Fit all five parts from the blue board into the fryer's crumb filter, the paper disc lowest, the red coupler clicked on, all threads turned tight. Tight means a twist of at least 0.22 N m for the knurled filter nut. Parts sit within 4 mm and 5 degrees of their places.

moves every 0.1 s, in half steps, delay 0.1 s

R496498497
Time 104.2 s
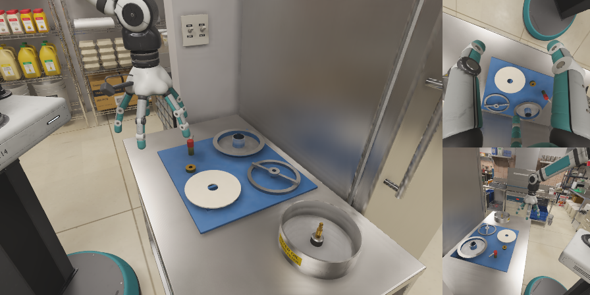C532 R459576398500600500514500599158t500410647i585472647m553573647r447573647l415472647e369465398

Rt500498499i502499499m501502499r499502499l498499499
Rt500490495i510497495m506508495r494508495l490497495
Rt500481488i519494489m512516489r488516489l481494489
Rt500477483i523493484m515520484r485520484l477493484
Rt500481485i519494486m512516486r488516486l481494486
Rt500490490
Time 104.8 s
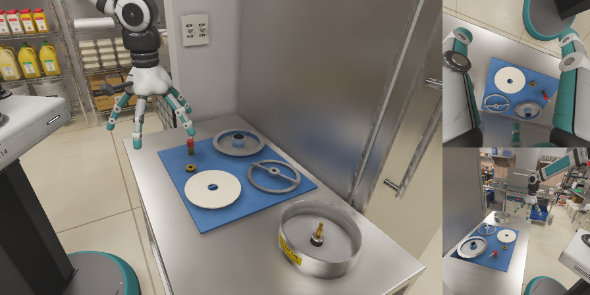C532 R459576398500600500514500599158t500390633i604466636m565589635r435589635l396466636e369465398

Rt500496496
Rm501502498r499502498
hold
B503497504
B510490513
B520480525
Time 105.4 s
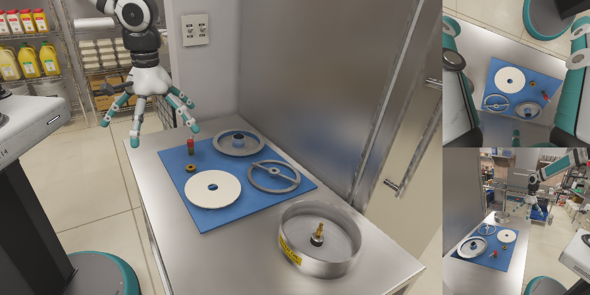C532 R459576399500600500513500599158t500383627i612464629m569595629r431595629l388464629e370465398

B529471537
B537464546
B542460552
R503500501 B545458555
B544459555
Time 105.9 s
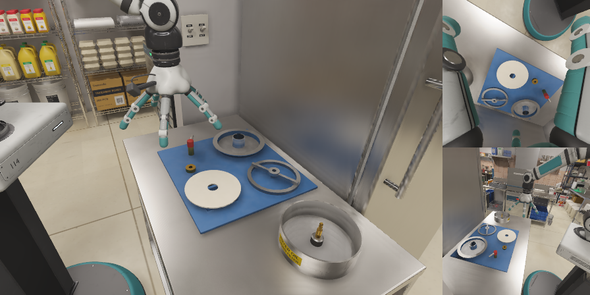C532 R471576399500600500501500600158t500383627i612464629m569596629r431596629l388464629e384465386

B541462552
B536466546
B528473536
B519481525
B509491512
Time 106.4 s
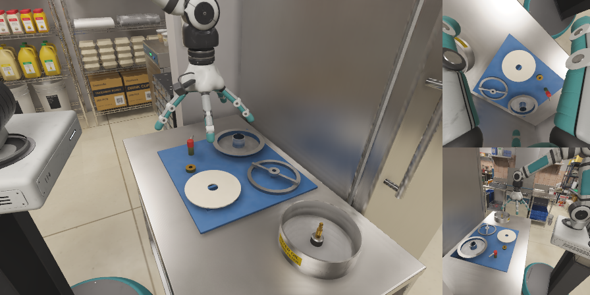C532 R491576404500600500481500598158t500383627i612464629m569596629r431596629l388464629e405465375

hold
hold
hold
hold
hold
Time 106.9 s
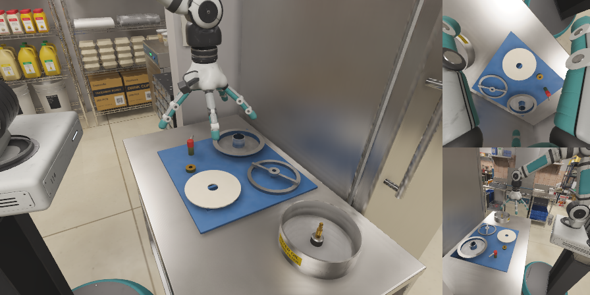C532 R491576405500600500479500598158t500383627i612464629m569596629r431596629l388464629e407465374

hold
hold
hold
R499520503t500503502i498501502m499498502r501498502l502501502
R501544511500502500500t500505504i495502503m497495503r503495503l505502503
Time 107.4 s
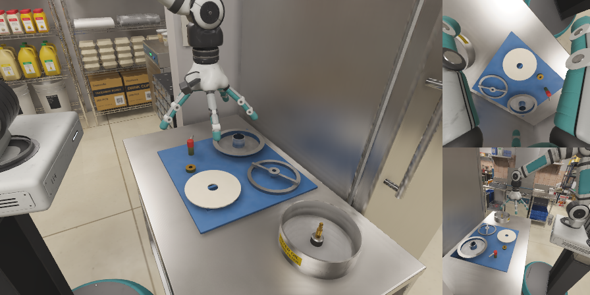C532 R492576405500600500479500598158t500383627i612464629m569596629r431596629l388464629e407465374

R503568517500504500500
R500584521t500505505m497496503r503496503
R499594523502502499500t500501501i500499500m499500501r501500501l500499500
R500598525502504499500t500504502i495501503m497496503r503496503l505501503
R501600522t500502501i498500501m499499501r501499501l502500501
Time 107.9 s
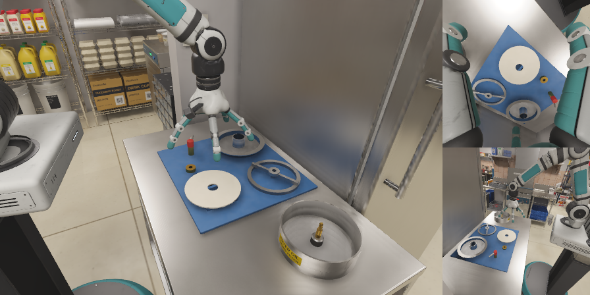C532 R493595410500600500481500598158t500389632i607465632m566590633r434590633l393465632e418470380

R501598522
R499598523502502499500t500504503i496501503m498497502r502497502l504501503
R499598523502504499500t500505503i495502503m497496503r503496503l505502503
R500594521i495502504l505502504
R500586516499502498500t500497498i502500498m502502498r498502498l498500498
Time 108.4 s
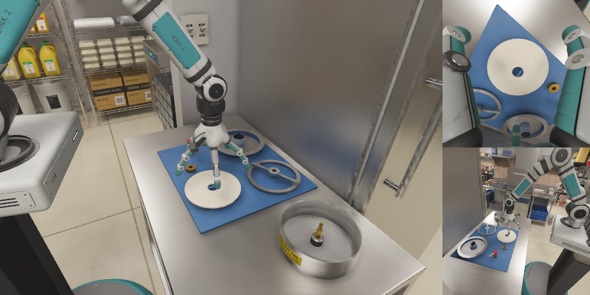C532 R493623417499600500483500599158t500394635i602466635m563587636r437587636l398466635e435482389

R500568509
R499546503502502499500
R497520499
hold
R499498498
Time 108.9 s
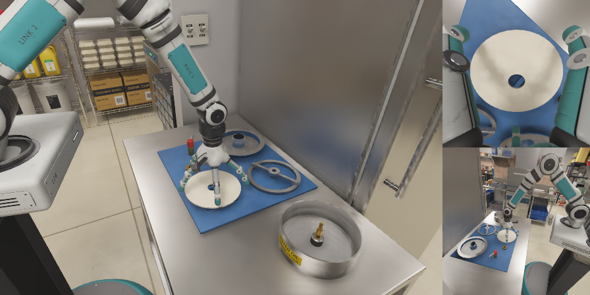C532 R493640420500600500485500599158t500391633i604467634m564588634r436588634l396467634e443492395

hold
R499500498
R498510497
R496522497
R498530497
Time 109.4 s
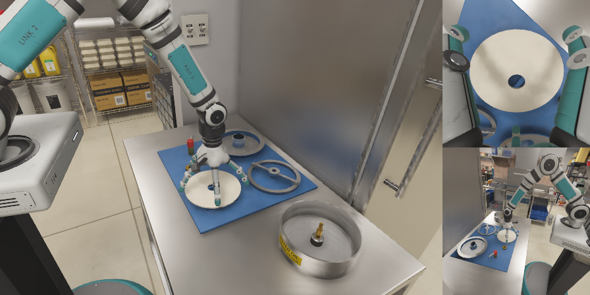C532 R493640420500600500485500599158t500391633i604467634m565588634r435588634l396467634e444492395

R498530497t500500501i498501502m499499501r501499501l502501502
R498524497t500504504i494502505m497496504r503496504l506502505
R499514498t500507506i491503507m495493506r505493506l509503507
R499506498t500510508i489503508m493491508r507491508l511503508
Rt500511507i489503507m493491507r507491507l511503507
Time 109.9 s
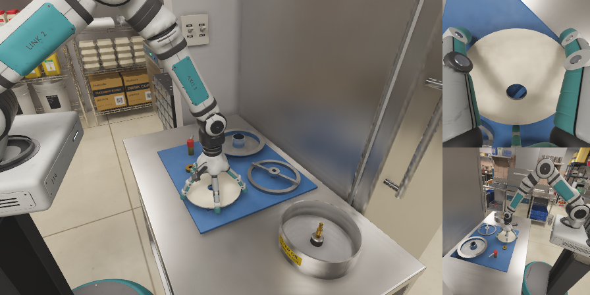C532 R493648420500600500485500599158t500394636i599468638m562585637r438585637l401468638e447497397

Rt500501500i497501501m499498501r501498501l503501501
Rt500502500i492502503m496495502r503495502l507502503
Rt500503501i491503504m495494503r504494503l509503504
hold
R498496497m496495503
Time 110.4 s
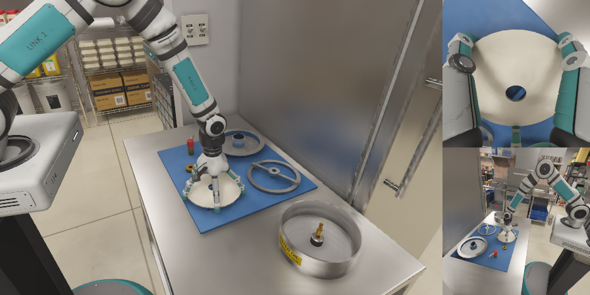C532 R493648420500600500485500599158t500399640i596469640m559581640r441581640l404469640e447497397

R499478498
R503458498t500503501i491502504
R518440487500504500500m497495503
R539434471500510500500
R561444454500512500500
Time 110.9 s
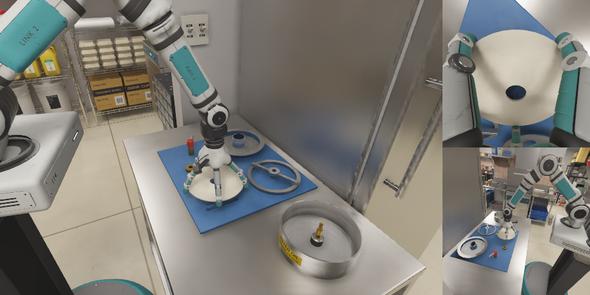C532 R496639418500600500487500599158t500400640i596469640m559581640r441581640l404469640e444492394

R575460442500512500500
R582470438500512500500
R584474437500514500500
R584476437499514498500
R586478436499512498500
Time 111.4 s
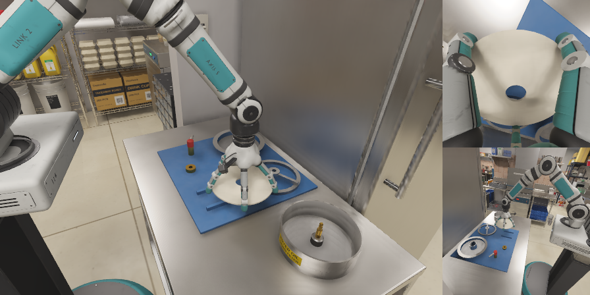C532 R518629403499600500500500600158t500400640i596469640m559581640r441581640l404469640e448493384

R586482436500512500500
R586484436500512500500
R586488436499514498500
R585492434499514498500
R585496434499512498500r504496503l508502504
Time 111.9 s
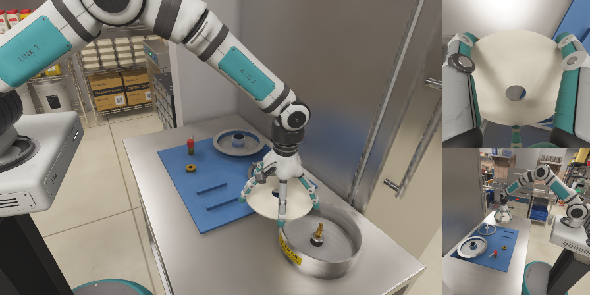C532 R542625386499600500512500599158t500400640i596469640m559581640r441581640l404469640e458502376

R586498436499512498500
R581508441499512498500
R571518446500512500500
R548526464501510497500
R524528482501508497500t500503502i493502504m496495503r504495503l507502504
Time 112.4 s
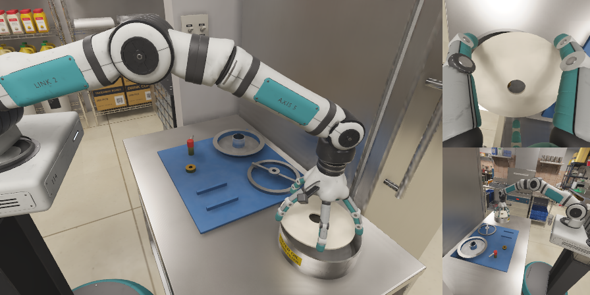C532 R563628370499600500523500597158t500401640i591470642m557578642r443579642l409470642e468524368

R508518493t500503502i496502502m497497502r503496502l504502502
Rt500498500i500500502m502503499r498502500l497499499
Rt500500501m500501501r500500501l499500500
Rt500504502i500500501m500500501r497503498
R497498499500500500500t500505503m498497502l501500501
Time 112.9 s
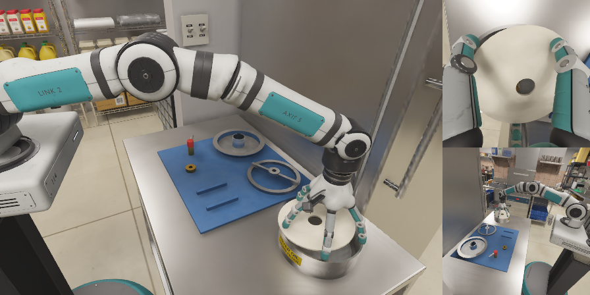C532 R565631368499600500525500597158t500402642i589471644m557578642r444578643l411471644e470531367

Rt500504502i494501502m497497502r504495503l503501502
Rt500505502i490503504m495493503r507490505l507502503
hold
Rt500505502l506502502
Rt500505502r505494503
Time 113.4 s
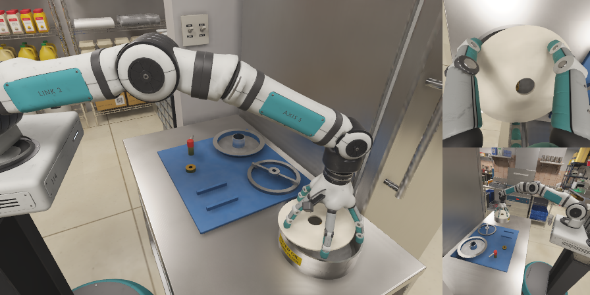C532 R565631368499600501525500597158t500407644i586472646m555574644r445574645l417473647e470531367

Rt500502501i497501501m499499501r502498501l501500500
Rt500499500i501500500m501501500r500501500l497499499
Rt500499499m501501499
Rt500499499i502499500m501502499r499501499l496499499
Rt500499499i501499499l497499499
Rt500498498i502499498m502503498r498501498l497499499
Rt500494496i507497495m504506495r496505496l493498496
Rt500490494i514495490m507511491r494509494l487496492
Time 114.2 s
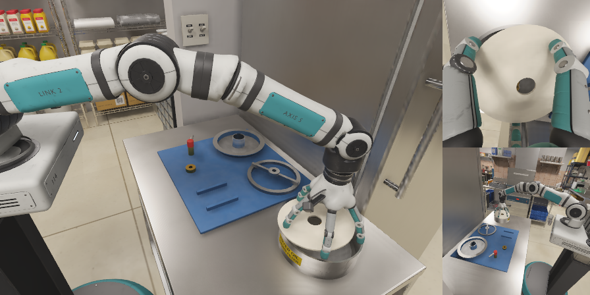C532 R565631368499600501525500597158t500405643i588472645m557577643r444576643l414472646e470531367

Rt500487492i519493486m509514489r493511492l485495490
Rt500489492i513495490m507510492r494510492l486496490
Rt500494496i506498496m503505497r496506496
Rm500501500r498503498
Rm500499500
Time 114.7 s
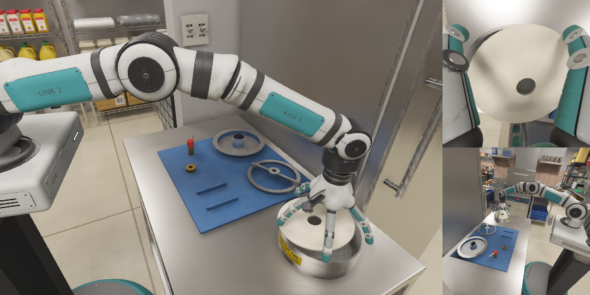C532 R565631368499600500525500597158t500390633i604466634m565590633r436589634l397467634e470531367

Rt500501500
R496498500498498497500m500499500
R490498503495498491500
R486496508495496487500
R483496510494494485500
R483498507493496488500
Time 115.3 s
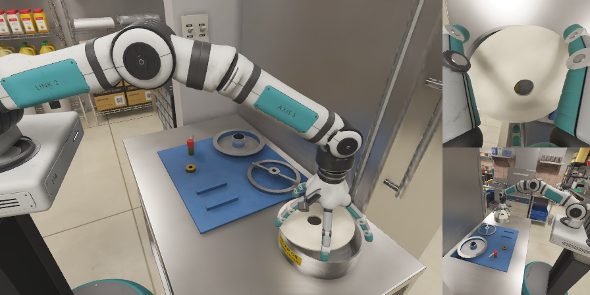C532 R564631369505600498524501597158t500391633i605466634m564588634r436589634l396467634e469524368

R485498506494496490500
R490498503
hold
R497498499500500500500
hold
hold
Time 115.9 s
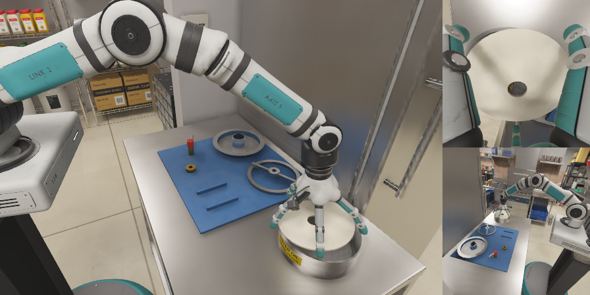C532 R561631371513599494521503598158t500391633i605466634m564588634r436589634l396467634e466517370

R497500499
R497506499
R497508499
R499508498m499499501r499501499l501500501
R499506498t500504503i496501502m497496503r501498500l505501503
R498506497t500507506i493502505m495494506r503495504l508502506
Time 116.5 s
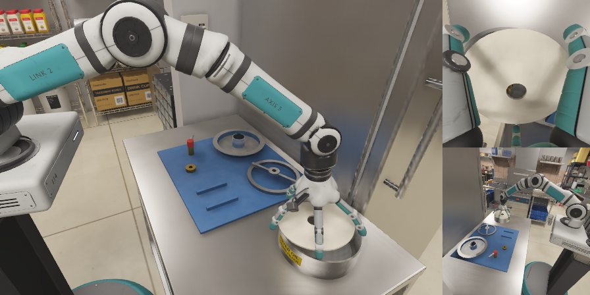C532 R561633371513599494521503598158t500391633i605466634m564588634r436589634l396467634e466517370

Rt500510508i490503508m493492508r505492507l510503508
Rt500511508i489504508m493491508r506491508l511504508
Rt500510507i489504508m497496504r507490508l507502505
Rt500502500i496501501m497495502r503497501l504501501
Rt500504501i493502503m494491504r505494503l509502503
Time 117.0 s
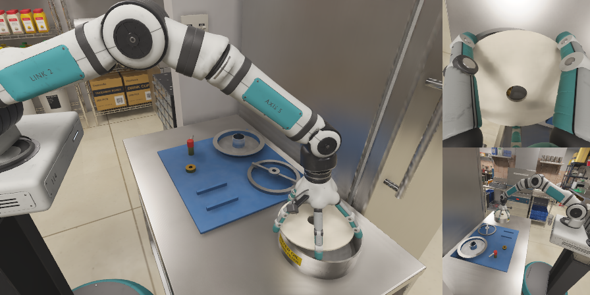C532 R561634370513599494521503598158t500399641i597469640m560583640r440582640l404469640e466518370

hold
Rt500505502m495492504l508502504
R499496498501500502500
R502490499503500505500
R507486496503500510500
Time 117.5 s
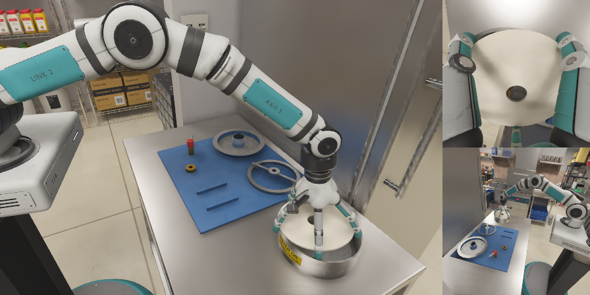C532 R561634370512599494521503598158t500399640i597469640m559581640r441581640l405469640e466518369

R511484491505500513500
R512488489507500512500
R512492489506500510500
R509496492504500507500
R504500495
